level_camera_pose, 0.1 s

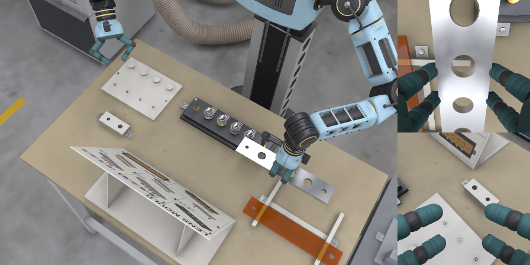R -249 1028 811, 17 67 -72, -97 0 -23, 37, tips 19 -26 111, 19 26 111, -19 26 111, -19 -26 111. L 253 1102 494, 0 100 -1, 55 1 83, 49, tips 19 32 130, 19 -33 131, -19 -33 131, -19 32 131. Base. Camera 1201, 0 87 49, 100 -1 0
R438757453517567428403500477037t500500500i500500500m500500500r500500500 L563776374500600499555501583049t500500500i500500500m500500500r500500500 B500500500

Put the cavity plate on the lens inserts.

L552771386500600500556500583034t500473491i500542482m500542483r500459483
